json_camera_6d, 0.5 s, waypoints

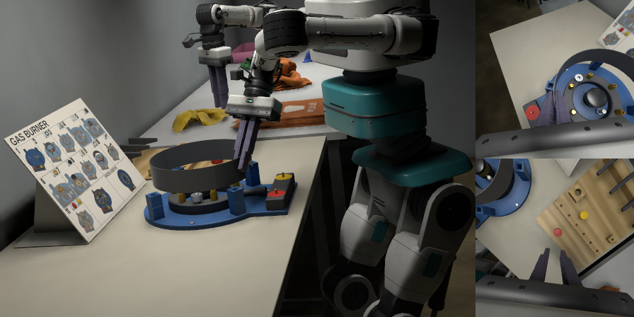R -46 -160 2062, 14 95 27, -49 -18 86, 27. L 5 16 1657, -23 96 -17, -83 -11 55, 7. Base. Camera 587, -14 -95 -28
{"right": {"position": [-0.046, -0.160, 2.062], "rotation": [-0.863, 0.250, -0.440, -0.487, -0.175, 0.856], "gripper": 0.027}, "left": {"position": [0.005, 0.016, 1.657], "rotation": [-0.511, -0.267, -0.817, -0.827, -0.105, 0.552], "gripper": 0.007}, "base": [0.000, 0.000, 0.000]}

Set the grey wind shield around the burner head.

{"right": {"position": [-0.046, -0.160, 2.062], "rotation": [-0.863, 0.250, -0.440, -0.487, -0.176, 0.856], "gripper": 0.027}, "left": {"position": [0.008, 0.037, 1.664], "rotation": [-0.504, -0.266, -0.822, -0.828, -0.122, 0.547], "gripper": 0.000}, "base": [0.000, 0.000, 0.000]}
